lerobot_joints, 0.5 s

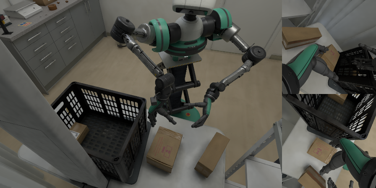R joints -32 131 27 96 109 -69 161, 542 -349 283, 51 31 -81, -49 -67 -56, 96, tips 15 -12 123, 21 106 124, 4 106 125, -13 107 122, -28 104 102. L joints 74 25 -90 97 -149 22 -37, 499 -179 219, -10 -97 -23, -93 1 38, 96, tips 15 12 123, 21 -106 124, 4 -106 125, -13 -107 122, -28 -104 102. Torso joints 267. Camera 918 -520 934, -66 14 -73, 26 96 -6
{"right_j1.pos": -32.3, "right_j2.pos": 131.2, "right_j3.pos": 27.4, "right_j4.pos": 96.0, "right_j5.pos": 109.2, "right_j6.pos": -69.0, "right_j7.pos": 161.4, "right_grip.pos": 100, "right_thumb_x.pos": 15.0, "right_thumb_y.pos": -12.0, "right_thumb_z.pos": 123.1, "right_index_x.pos": 21.1, "right_index_y.pos": 105.7, "right_index_z.pos": 124.2, "right_middle_x.pos": 4.0, "right_middle_y.pos": 106.3, "right_middle_z.pos": 125.3, "right_ring_x.pos": -12.5, "right_ring_y.pos": 106.7, "right_ring_z.pos": 121.6, "right_little_x.pos": -28.1, "right_little_y.pos": 104.4, "right_little_z.pos": 102.2, "left_j1.pos": 73.8, "left_j2.pos": 24.8, "left_j3.pos": -90.5, "left_j4.pos": 96.6, "left_j5.pos": -149.3, "left_j6.pos": 22.1, "left_j7.pos": -37.5, "left_grip.pos": 100, "left_thumb_x.pos": 15.1, "left_thumb_y.pos": 12.0, "left_thumb_z.pos": 123.1, "left_index_x.pos": 21.1, "left_index_y.pos": -105.6, "left_index_z.pos": 124.2, "left_middle_x.pos": 4.0, "left_middle_y.pos": -106.2, "left_middle_z.pos": 125.3, "left_ring_x.pos": -12.6, "left_ring_y.pos": -106.9, "left_ring_z.pos": 121.5, "left_little_x.pos": -28.1, "left_little_y.pos": -104.4, "left_little_z.pos": 102.2, "t1.pos": 266.6}

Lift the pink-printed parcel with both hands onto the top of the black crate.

{"right_j1.pos": -43.3, "right_j2.pos": 131.7, "right_j3.pos": 25.2, "right_j4.pos": 93.6, "right_j5.pos": 105.0, "right_j6.pos": -58.1, "right_j7.pos": 162.4, "right_grip.pos": 100, "right_thumb_x.pos": 14.9, "right_thumb_y.pos": -12.0, "right_thumb_z.pos": 123.1, "right_index_x.pos": 21.1, "right_index_y.pos": 105.6, "right_index_z.pos": 124.3, "right_middle_x.pos": 3.9, "right_middle_y.pos": 106.3, "right_middle_z.pos": 125.3, "right_ring_x.pos": -12.6, "right_ring_y.pos": 106.7, "right_ring_z.pos": 121.6, "right_little_x.pos": -28.1, "right_little_y.pos": 104.4, "right_little_z.pos": 102.2, "left_j1.pos": 73.2, "left_j2.pos": 11.1, "left_j3.pos": -97.4, "left_j4.pos": 73.3, "left_j5.pos": -142.5, "left_j6.pos": 10.1, "left_j7.pos": -41.8, "left_grip.pos": 100, "left_thumb_x.pos": 15.0, "left_thumb_y.pos": 11.9, "left_thumb_z.pos": 123.1, "left_index_x.pos": 21.1, "left_index_y.pos": -105.6, "left_index_z.pos": 124.2, "left_middle_x.pos": 4.0, "left_middle_y.pos": -106.2, "left_middle_z.pos": 125.3, "left_ring_x.pos": -12.6, "left_ring_y.pos": -106.9, "left_ring_z.pos": 121.5, "left_little_x.pos": -28.1, "left_little_y.pos": -104.4, "left_little_z.pos": 102.2, "t1.pos": 266.5}
